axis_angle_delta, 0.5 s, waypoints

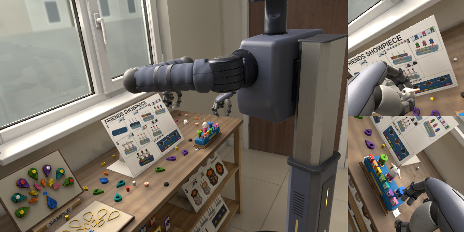R 500 -200 862, 0 0 -100, 64 77 0, 37, tips 15 21 124, 24 73 125, 6 73 125, -10 40 66, -21 40 59. L 528 100 1000, -3 -12 -99, -84 -53 9, 18, tips 15 -31 123, 24 -63 125, 6 -65 125, -10 -43 56, -22 -42 51. Base. Camera -518 847 1443, 76 -54 -36, -60 -79 -10

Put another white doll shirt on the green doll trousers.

right position: 0.0 0.0 0.0; gripper: 3.7; thumb: 0.0 0.0 0.0; index: 0.0 0.0 0.0; middle: 0.0 0.1 0.0; ring: 0.0 0.0 0.0; little: 0.0 0.0 0.0
left position: -2.4 -11.1 -7.8; rotation: 0.53 -0.70 -0.48 5.1; gripper: 0.4; thumb: -0.1 -1.1 -0.3; index: -0.1 0.6 -0.2; middle: 0.1 0.6 -0.2; ring: 0.0 0.0 0.0; little: 0.1 0.0 0.0
base: 0.0 0.0 0.0
